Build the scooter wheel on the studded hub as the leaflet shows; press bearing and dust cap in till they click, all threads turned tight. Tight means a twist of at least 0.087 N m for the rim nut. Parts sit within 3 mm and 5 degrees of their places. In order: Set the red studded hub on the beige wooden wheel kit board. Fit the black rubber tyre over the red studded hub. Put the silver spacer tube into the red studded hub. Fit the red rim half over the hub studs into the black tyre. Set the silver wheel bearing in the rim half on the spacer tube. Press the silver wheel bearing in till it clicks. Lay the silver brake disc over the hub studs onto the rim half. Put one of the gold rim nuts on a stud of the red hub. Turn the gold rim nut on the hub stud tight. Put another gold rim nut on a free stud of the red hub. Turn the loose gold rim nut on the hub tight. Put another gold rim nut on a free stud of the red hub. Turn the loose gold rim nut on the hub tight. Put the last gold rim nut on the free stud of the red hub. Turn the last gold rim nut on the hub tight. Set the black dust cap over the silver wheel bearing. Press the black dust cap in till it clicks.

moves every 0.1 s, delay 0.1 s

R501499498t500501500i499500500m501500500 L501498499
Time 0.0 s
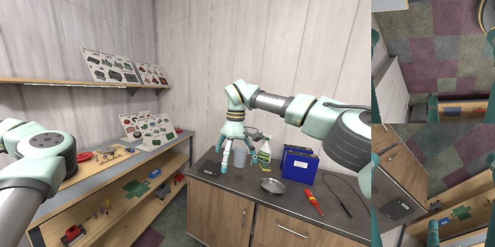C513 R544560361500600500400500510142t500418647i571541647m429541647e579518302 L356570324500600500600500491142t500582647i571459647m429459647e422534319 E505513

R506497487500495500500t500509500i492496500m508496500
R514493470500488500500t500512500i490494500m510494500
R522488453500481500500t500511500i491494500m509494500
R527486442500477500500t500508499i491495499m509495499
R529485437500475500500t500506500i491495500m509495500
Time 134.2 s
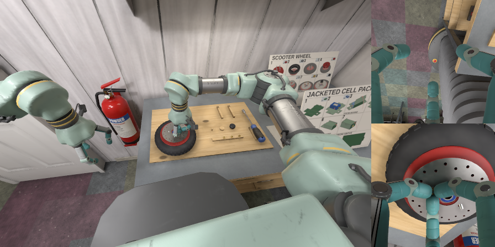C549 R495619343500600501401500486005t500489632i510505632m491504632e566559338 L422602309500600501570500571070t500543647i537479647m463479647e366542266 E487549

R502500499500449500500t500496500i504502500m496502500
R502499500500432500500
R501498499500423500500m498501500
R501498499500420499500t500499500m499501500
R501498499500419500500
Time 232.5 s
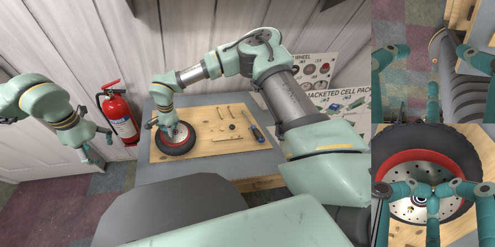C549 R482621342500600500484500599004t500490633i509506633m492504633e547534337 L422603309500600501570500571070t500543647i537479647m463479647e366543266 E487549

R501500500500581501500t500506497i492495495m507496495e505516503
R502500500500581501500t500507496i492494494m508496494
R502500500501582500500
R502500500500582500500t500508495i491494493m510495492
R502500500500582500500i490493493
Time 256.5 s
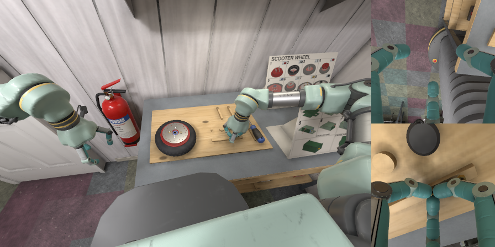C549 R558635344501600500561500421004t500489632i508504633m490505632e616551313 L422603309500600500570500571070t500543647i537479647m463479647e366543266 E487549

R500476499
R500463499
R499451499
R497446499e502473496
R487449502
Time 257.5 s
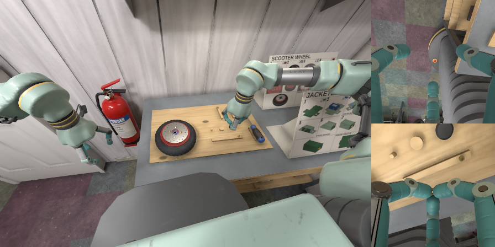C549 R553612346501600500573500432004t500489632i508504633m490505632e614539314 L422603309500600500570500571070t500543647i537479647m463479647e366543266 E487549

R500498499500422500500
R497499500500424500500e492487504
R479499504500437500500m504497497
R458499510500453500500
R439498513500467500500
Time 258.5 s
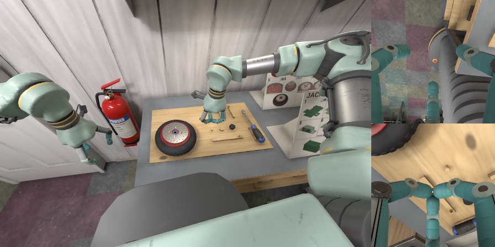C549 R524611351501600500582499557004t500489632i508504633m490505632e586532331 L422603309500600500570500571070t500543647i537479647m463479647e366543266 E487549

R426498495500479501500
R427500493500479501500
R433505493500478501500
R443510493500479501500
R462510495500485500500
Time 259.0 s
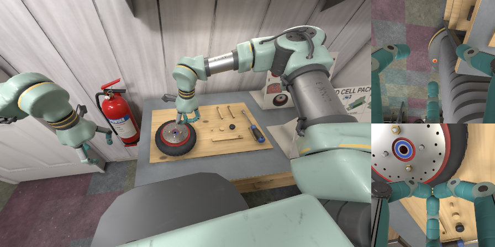C549 R499612350500600500566500575004t500489632i508504633m490505632e566532336 L422603309500600501570500571070t500543647i537479647m463479647e366543266 E487549

R479506496
hold
R499500499500498501500
hold
hold
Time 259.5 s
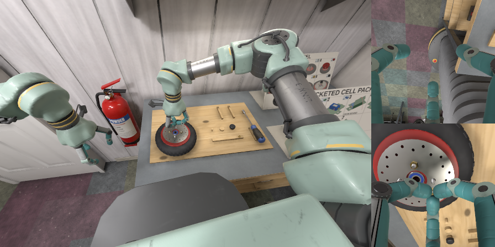C549 R489614349500600500555500583004t500489632i508504633m490505632e556534337 L422603309500600501570500571070t500543647i537479647m463479647e366543266 E487549

R501499499
hold
hold
R502498499
R503498499
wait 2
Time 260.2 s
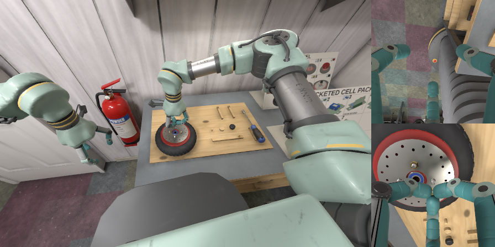C549 R490614349500600500555501584004t500489632i508504633m490505632e556534337 L422603309500600501570500571070t500543647i537479647m463479647e366543266 E487549

Rm503496497
hold
hold
R501503499501500500500
R502507499
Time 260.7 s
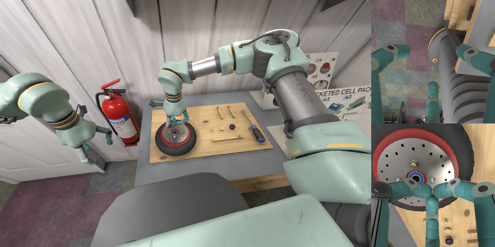C549 R490614349500600500555501584004t500489632i508504633m490504632e556534337 L422603309500600501570500571070t500543647i537479647m463479647e366543266 E487549

R502512499
R502515499501500500500
R501514499
R501512499
hold
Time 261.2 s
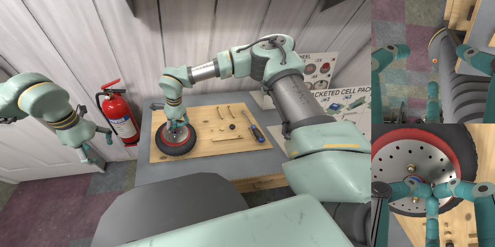C549 R490619349500600501555499584005t500489632i508505632m490504632e556537338 L422603309500600501570500571070t500543647i537479647m463479647e366543266 E487549

hold
hold
hold
Ri497498498m506498497
hold
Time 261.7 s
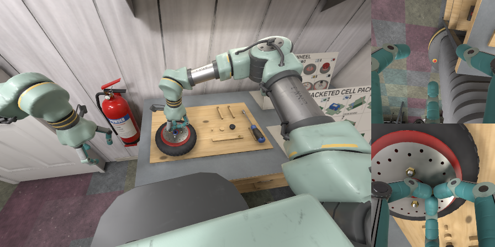C549 R490620349500600501555499584005t500489632i508505632m489504633e556538338 L422603309500600501570500571070t500543647i537479647m463479647e366543266 E487549

R502500499500502500500t500504498i496497497m507498496
R502500499500508500500i494496496m508497495
R502500500499518500500t500505497
R502500500499536500500i493496495
R502500500499553500500m508497494
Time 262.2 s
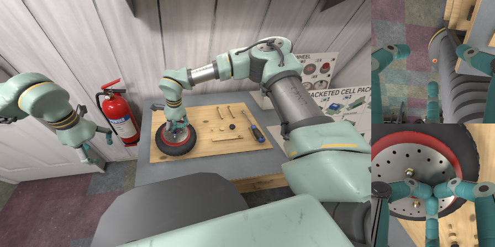C549 R490620349500600501562500578005t500490632i509505633m490504633e556538338 L422603309500600501570500571070t500543647i537479647m463479647e366543266 E487549

R502500499500566500500
R502500499500573500500m508498494
R501500500501576500500
R502500500500576500500
R502500500501576500500
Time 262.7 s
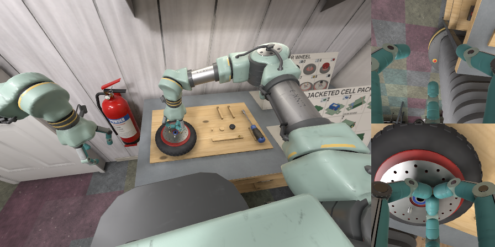C549 R490620349500600500600500496004t500490632i508505632m490505632e557542339 L422603309500600501570500571070t500543647i537479647m463479647e366543266 E487549

R502500500500576501500
R502499500501576501500
R502499500500576501500
R502500500500576500500
R502499499500576500500
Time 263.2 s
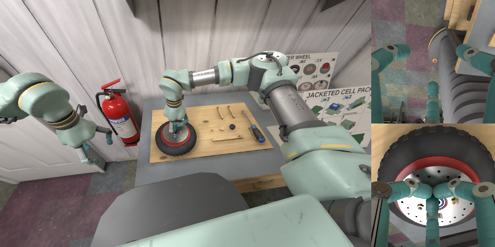C549 R490620349500600500561500421004t500490632i508505632m490505632e558546339 L422603309500600501570500571070t500543647i537479647m463479647e366543266 E487549

R502500499500576500500
R502500499500576500500
R502500499500576500500
R502500499500577500500
R502500499500577500500
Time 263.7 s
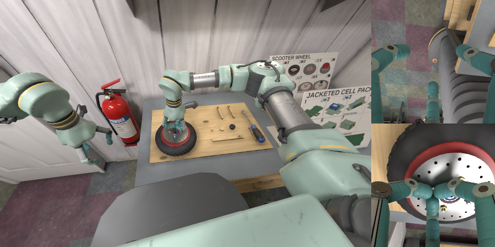C549 R490621349500600500459500409004t500490631i508505632m490505632e559553339 L422603309500600501570500571070t500543647i537479647m463479647e366543266 E487549

R502499499500576500500
R502500499500576501500
R502499499500572501500
R502500499500555500500
R501500499500533500500
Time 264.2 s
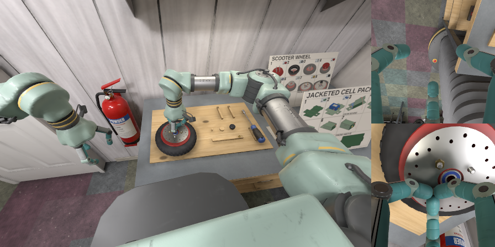C549 R490621349500600500404500472004t500490631i508505632m490505632e560559339 L422603309500600501570500571070t500543647i537479647m463479647e366543266 E487549

hold
hold
hold
hold
R501499499500505500500t500502499i495496497m506497497
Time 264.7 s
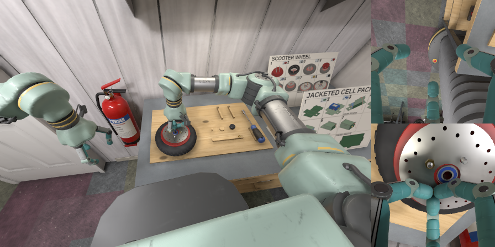C549 R490621349500600500400500492004t500491631i508505632m490505632e560561338 L422603309500600501570500571070t500543647i537479647m463479647e366543266 E487549

R501499499500509500500t500501500i498499499m502499499
R501499499500504500500t500499500i501500500m499500500
R501499499500493500500t500498500i502501500m498501500
R501499499500470500500t500496500i503502500m497502500
R501498499500448500500t500496500i503502500m496502500
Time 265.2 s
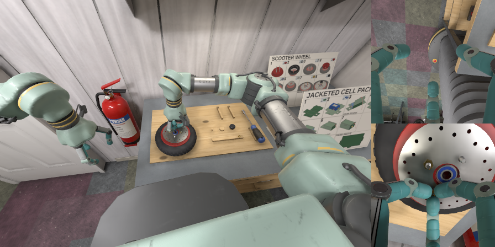C549 R490621349500600500400500494007t500489632i510506633m489506632e559561338 L422603309500600501570500571070t500543647i537479647m463479647e366543266 E487549

R501498499500431500500m498501500
R501498499500423500500i503502500
R501499499500420500500t500499500i502501500
R501499499500419500500t500499501
R501498499500419500500m500501500
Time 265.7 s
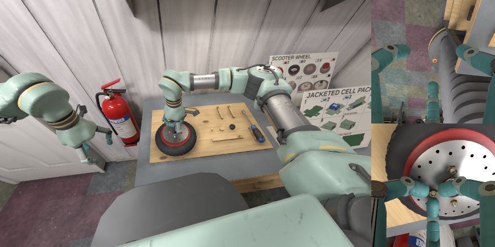C549 R490621349500600500440501420014t500485632i513508633m487507632e559555339 L422603309500600501570500571070t500543647i537479647m463479647e366543266 E487549

R501498499500419500500t500499501
R501498499500419500500
R501499499500419500500
R502499499500419500500
R502499499500418500500
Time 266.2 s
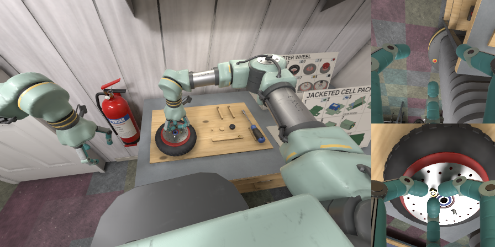C549 R490620349500600500548500413015t500484633i514508633m487508632e558547339 L422603309500600501570500571070t500543647i537479647m463479647e366543266 E487549

R502499499500418500500
R501498499500418500500
R501499499500419500500
R501498499500419500500
R501499499500419500500
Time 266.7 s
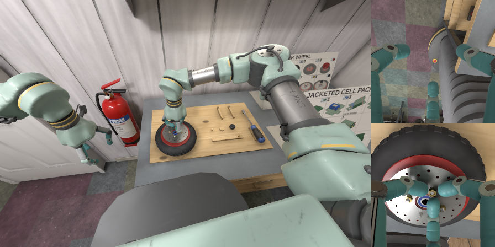C549 R490620349500600500599500488015t500484633i514508633m487508632e557542338 L422603309500600501570500571070t500543647i537479647m463479647e366543266 E487549

R501498499500418500500
R501499500500418500500
R501499499500419500500
R501499500500419500500
R501498499500419500500
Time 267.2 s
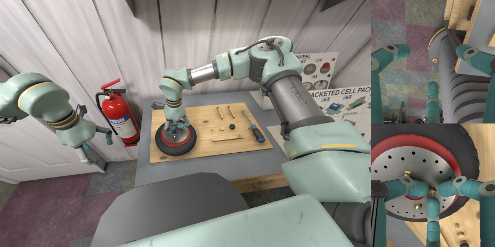C549 R490620349500600500560500580015t500484633i514508633m487508632e556538338 L422603309500600501570500571070t500543647i537479647m463479647e366543266 E487549

R501499499500418500500
R502498499500422500500
R502499499500441500500
hold
R501499499
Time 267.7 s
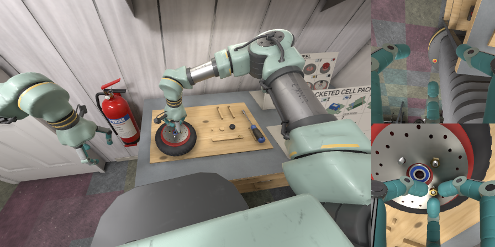C549 R490620349500600500470500595015t500484633i514508633m487508632e554534337 L422603309500600501570500571070t500543647i537479647m463479647e366543266 E487549

hold
hold
hold
R501499499501496500500t500504500i496498500m503498501
R501499499501492500500t500505500i496497500
R501499499500489500500t500505500i496497500m504497500
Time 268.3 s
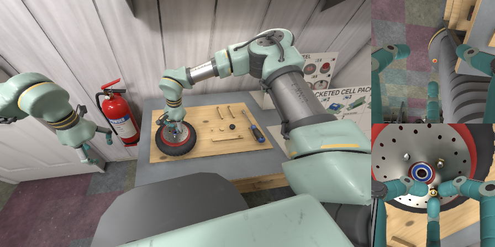C549 R490620349500600500461500592014t500485633i513508633m487508632e554534337 L422603309500600501570500571070t500543647i537479647m463479647e366543266 E487549

R502498499500490500500t500505500i496497500m505497500
R502498499500499500500t500499500i500500499m505497500
R502499499500512500500t500502498i497498498m502498498
R501500499500534500500t500504496i494497495m504497495
R501500499500554500500t500504497i494497496
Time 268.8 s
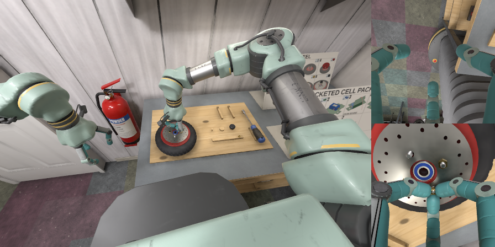C549 R490620349500600501455500589006t500489633i510506633m491505634e554533337 L422603309500600501570500571070t500543647i537479647m463479647e366543266 E487549

R501499499500570500500m503498497
R501499499500577501500i495496496m505498497
R502499499500580501500t500504498i494495496
R501499499501581501500t500505497m506498496
R501499499500581500500i493494495m507497496
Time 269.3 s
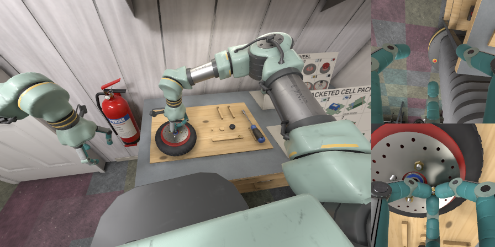C549 R490620349500600500543500590005t500489632i509506632m491505632e555537338 L422603309500600501570500571070t500543647i537479647m463479647e366543266 E487549

R501499499500582500500t500506496i492494494m507497495
R501499500500582500500i492494493m508497494
R501499500500582500500t500507496i491493493m509496494e504517502
R502499500501581500500t500508495i491493492m510496493
R502499499501581500500
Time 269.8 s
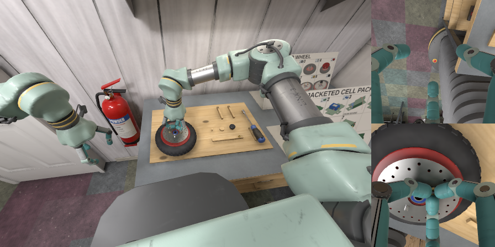C549 R490620349500600500600500507005t500489632i508506632m490504632e557542339 L422603309500600501570500571070t500543647i537479647m463479647e366543266 E487549

R502500499501581500500t500508494i490492491m512496491
R502499499500582501500
R502499499500582501500t500509493i489491490m514495490
R502499500500582501500
R502499500500582500500
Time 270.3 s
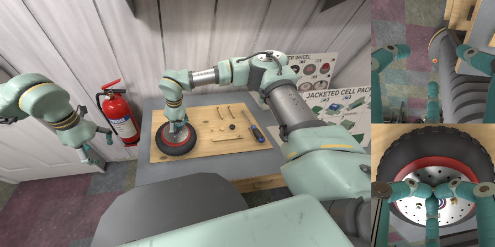C549 R490621349500600500565500424004t500490632i508506632m490504632e558546339 L422603309500600501570500571070t500543647i537479647m463479647e366543266 E487549

R502499500500582500500
R502499500500582500500
R502499500500581500500
R502499500500581500500
R502499500500581500500
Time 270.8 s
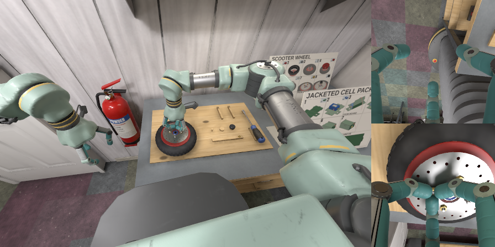C549 R490621349500600500466500406004t500490632i508506632m490504632e559553339 L422603309500600501570500571070t500543647i537479647m463479647e366543266 E487549

R502499500501582500500
R502499500501578500500
R502499499501559501500i490489490m514496489
hold
R502499499500516501500
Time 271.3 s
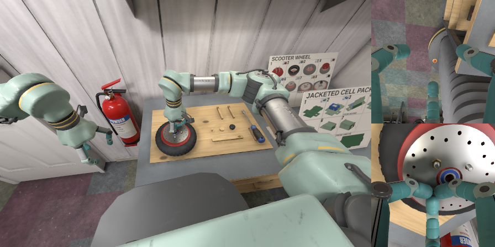C549 R490621349500600500402501478004t500490632i508506632m491504632e560560339 L422603309500600501570500571070t500543647i537479647m463479647e367543266 E487549

hold
hold
hold
R502499499500505500500t500507495i492492492m511497492
R502500499500509500500t500502499i497497498m504499498
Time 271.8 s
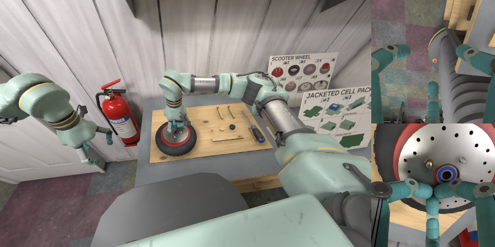C549 R490621349500600500400500492004t500490632i509506632m491504632e560561338 L422603309500600501570500571070t500543647i537479647m463479647e366543266 E487549

R502500499500504500500t500499500i501500500m499500500
R502500499500493500500t500497500i502501500m498501500
R501500499500470500500t500496500i503502500m496502500
R501500499500448500500t500495500i504502500m496502500
R501499499500431500500t500497500
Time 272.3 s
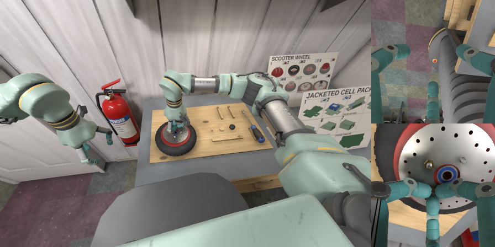C549 R490621349500600500401500484010t500487632i511507632m488506632e560560338 L422603309500600501570500571070t500543647i537479647m463479647e366543266 E487549

R500498499500423500500
R501498499500420500500m499501500
R501498499500419500500i501500500
R501499499500419500500
R501499499500419500500
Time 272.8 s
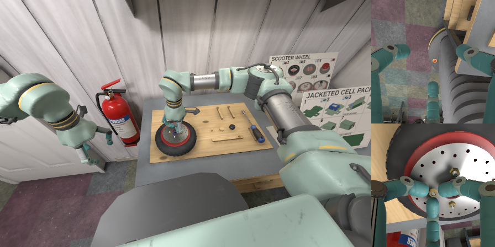C549 R490621349500600500449500414015t500485632i513508632m486507632e559554339 L422603309500600501570500571070t500543647i537479647m463479647e366543266 E487549

R501499499500419500500
R501498499500418500500
R501498499500418500500
R501498499500418500500
R501499499500419500500
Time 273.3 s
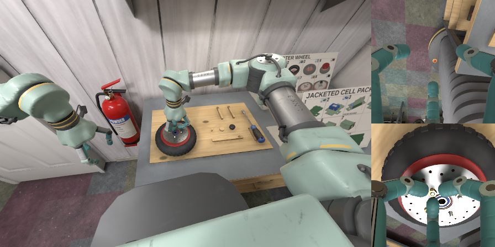C549 R490621349500600500558500418015t500485632i514508632m486508632e558546339 L422603309500600500570500571070t500543647i537479647m463479647e366543266 E487549

R501499500500419500500
R501499499500419500500
R502499499500419500500
R502498499500418500500
R502499499500418500500
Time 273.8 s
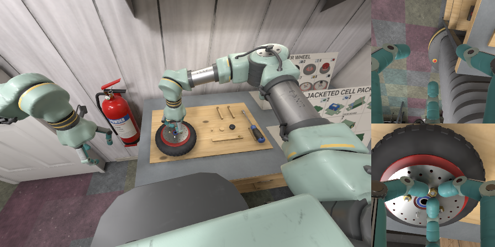C549 R490621349500600500600500509015t500485632i514508632m486508632e556540338 L422603309500600501570500571070t500543647i537479647m463479647e366543266 E487549

R501498500500418500500
R501499499500419500500
R501499499500419500500
R501499499500419500500
R501499499500418500500
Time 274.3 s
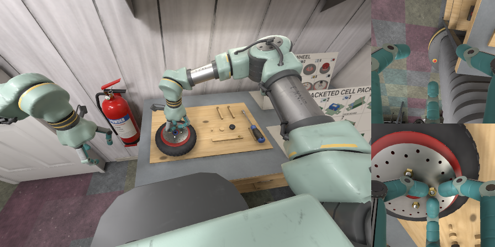C549 R490621349500600500551500586015t500485632i514508632m486508632e555537338 L422603309500600501570500571070t500543647i537479647m463479647e366543266 E487549

R501498499500422500500
R501498499500442500500
R502499499500465500500
R501499499500484500500
hold
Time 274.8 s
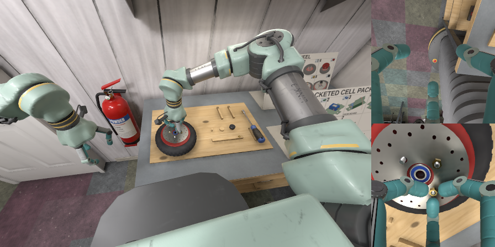C549 R490621349500600500466500594015t500485632i514508632m486508632e554534337 L422603309500600501570500571070t500543647i537479647m463479647e366543266 E487549

hold
hold
hold
R502499499500496500500t500504500i497498500m503499500
R502499499500492500500i496497500m504498500
R502499499500490500500t500504500
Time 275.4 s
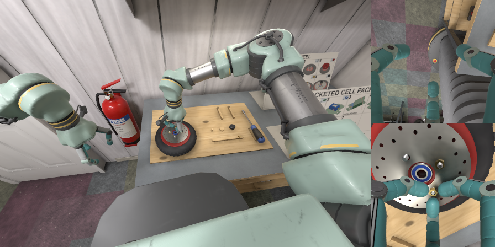C549 R490621349500600500460500592012t500487632i513508632m487507632e554534337 L422603309500600501570500571070t500543647i537479647m463479647e366543266 E487549

R501498499500491500500t500504500i496497500m504498500
R501498499500499500500t500504500i500500501m504498500
R501499499500512500500t500499500i501500500m504498500
R501499499500534500500t500501499i497498498m502499499
R501500499500554500500t500503497i493496495m504497496
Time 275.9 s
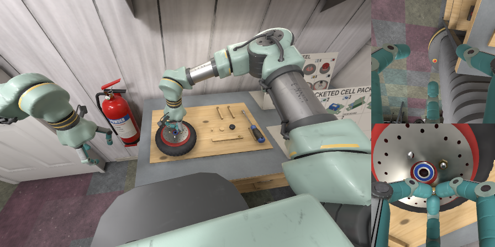C549 R490621349500600500455500589006t500490633i511506633m491505633e554534337 L422603309500600501570500571070t500543647i537479647m463479647e366543266 E487549

R501500499500569500500t500504498i493497496
R501500499500577501500i495497497
R502499499500580501500m504498497
R502499499501581501500
R502499499500581500500
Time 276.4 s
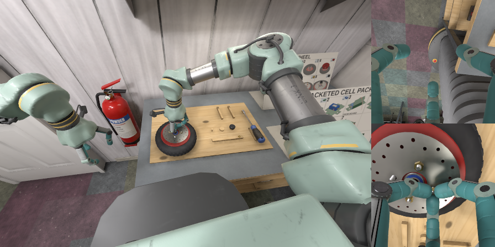C549 R490621349500600500544500590005t500489632i509505632m491505632e555537338 L422603309500600501570500571070t500543647i537479647m463479647e366543266 E487549

R501500499500581500500
R501500499500582500500t500504497i495497497m505498497
R501500500500582500500t500505497i495496496m505497496
R502500500500582500500i494495496m506497496
R502500500500582500500t500506496i494495495m507496495e503519502
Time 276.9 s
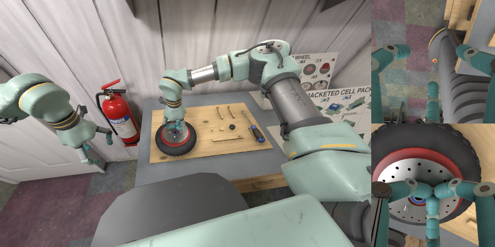C549 R490621349500600500598500518005t500489632i509506632m491505632e556540338 L422603309500600501570500571070t500543647i537479647m463479647e366543266 E487549

R502499500501581500500
R502499500501581500500t500507495i492494494m509496494
R502499500501581500500
R502500500500582501500t500508494i491493493m510495492
R502500500500582501500
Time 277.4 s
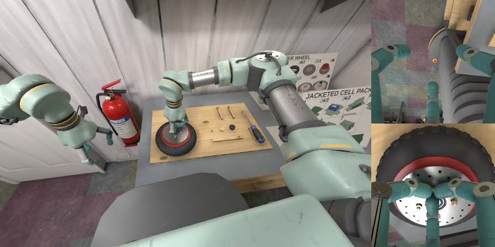C549 R490621349500600500565500424004t500490632i509505632m491504632e558547339 L422603309500600501570500571070t500543647i537479647m463479647e366543266 E487549

R502500500500582501500t500509494i490492492m512494491
R502499500500582500500
R502499500500582500500t500510493i489491490m513493489
R502499500500582500500
R502499499500581500500
